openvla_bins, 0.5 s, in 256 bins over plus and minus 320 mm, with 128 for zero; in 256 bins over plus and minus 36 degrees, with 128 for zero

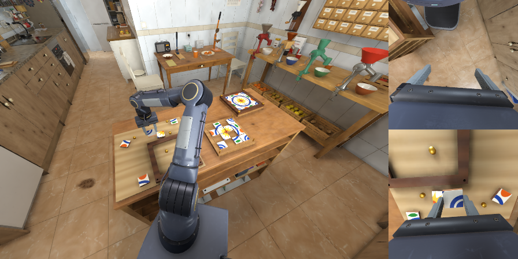R -259 11 777, 0 68 73, -90 31 -29, 48. L -462 363 132, 0 68 73, -20 72 -67, 110. Base. Head -79 47. Camera 667, 0 -68 -73

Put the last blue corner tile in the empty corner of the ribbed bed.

180 119 137 128 130 132 90 128 128 128 128 128 128 255 128 128 128 128 128
